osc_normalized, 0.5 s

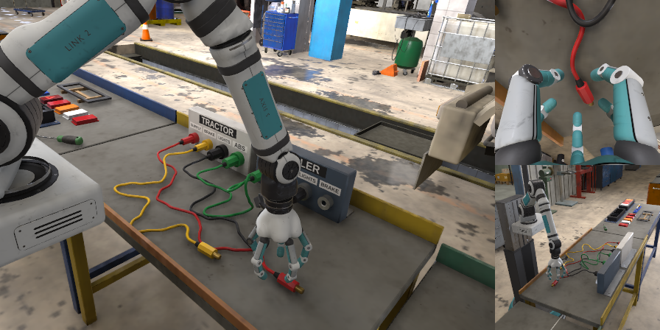R 478 -272 905, 0 -12 -99, 22 -97 11, 77, tips 0 -47 147, 44 -15 147, 27 37 147, -28 38 146, -44 -15 147. Base. Camera -80 -625 1493, 68 57 -46, 67 -74 7

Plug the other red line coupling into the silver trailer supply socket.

[0.003, 0.005, -0.194, 0.000, 0.000, 0.000, 0.20, 0.000, 0.051, -0.001, -0.052, 0.022, 0.000, -0.033, -0.046, 0.000, 0.030, -0.046, -0.005, 0.053, 0.021, 0.000, 0.000, 0.000, 0.000]
